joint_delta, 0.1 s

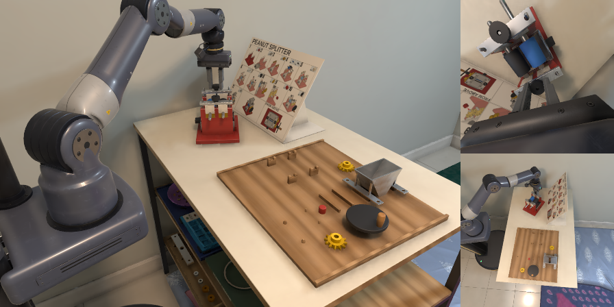R joints -24 63 33 0 83 168, 647 264 1003, 0 0 -100, -59 80 0, 27. Torso joints 550. Base. Camera -72 -686 1423, 54 67 -51, 76 -65 -3

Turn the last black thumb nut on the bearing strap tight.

R501502496507500493515 B500500500
